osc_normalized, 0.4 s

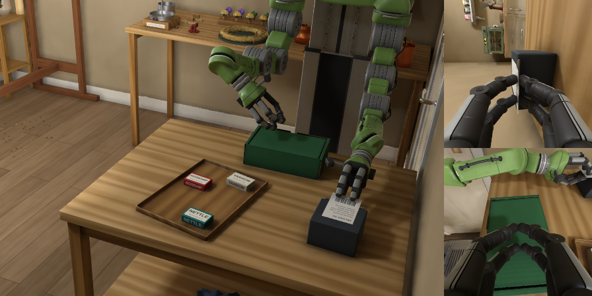R 653 -45 130, 1 76 -64, 100 -2 -1, 0, tips 18 -6 148, 18 7 148, -18 11 147, -18 -4 147. L 907 224 78, 98 -5 -18, -18 1 -98, 0, tips 18 7 147, 18 -8 147, -18 -7 147, -18 7 147. Base. Camera 2108 321 808, -83 -31 -46, -37 93 5

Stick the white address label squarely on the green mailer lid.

[0.219, -0.186, 0.069, -0.034, -0.002, 0.036, 1.00, 0.000, 0.018, -0.008, 0.000, -0.028, -0.015, 0.000, -0.029, -0.015, 0.000, 0.026, -0.011, -0.046, -0.003, 0.247, 0.011, 0.060, 0.001, 1.00, 0.000, -0.073, -0.040, 0.000, 0.115, -0.048, 0.000, 0.108, -0.048, 0.000, -0.082, -0.050, 0.000, 0.000, 0.000]
